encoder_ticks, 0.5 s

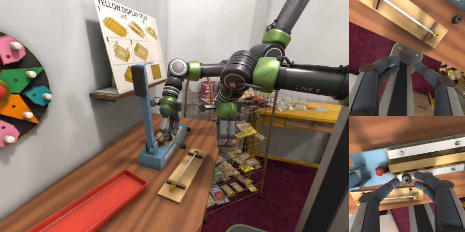R joints -28 17 70 33 -69 115, 510 67 86, -1 -5 -100, -7 -100 5, 29, tips 0 -24 145, 12 22 146, -12 23 146. L joints -13 -25 118 35 -73 117, 315 107 118, 0 0 -100, 32 -95 0, 30, tips 0 24 145, 12 -23 146, -12 -23 146. Torso joints 826. Base. Camera 296 620 382, 31 -88 -35, -94 -34 2
1725,2237,2848,2424,1266,3359,29,0,-24,145,12,22,146,-12,23,146,1906,1759,3393,2447,1220,3375,30,0,24,145,12,-23,146,-12,-23,146,826,0,0,2048

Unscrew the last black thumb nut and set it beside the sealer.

1725,2238,2846,2424,1268,3359,18,0,-20,145,12,14,146,-12,15,146,1906,1759,3393,2447,1219,3375,30,0,24,145,12,-23,146,-12,-23,146,826,0,0,2048
